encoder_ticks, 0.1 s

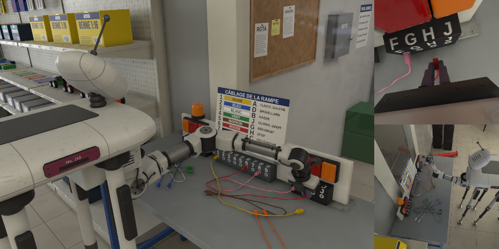R joints 2 100 100 74 -77 -77 -77, 821 -384 59, 44 0 -90, -3 -100 -2, 12. Torso joints 636. Base. Camera -255 -865 800, 63 69 -35, 72 -69 -6
2073,3187,3186,2888,1173,1166,1173,12,636,0,0,2048

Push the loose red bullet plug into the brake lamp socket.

2075,3176,3191,2876,1182,1177,1180,0,636,0,0,2048
